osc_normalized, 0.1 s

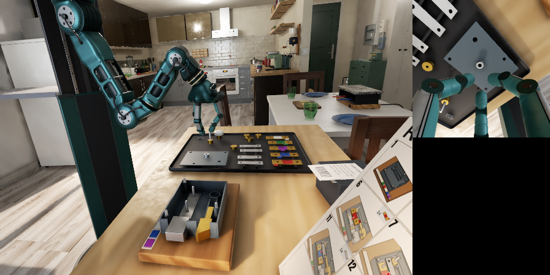R 366 264 924, -2 -2 -100, -49 -87 2, 23, tips 0 -20 152, 17 10 153, -17 10 153. Base. Camera 1003 -149 1154, -79 52 -33, 57 82 -7

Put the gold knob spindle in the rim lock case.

[-0.122, 0.107, -0.023, 0.015, 0.007, 0.089, 0.68, 0.000, 0.000, 0.000, 0.000, 0.000, 0.000, 0.000, 0.000, 0.000, 0.000, 0.000, 0.000]
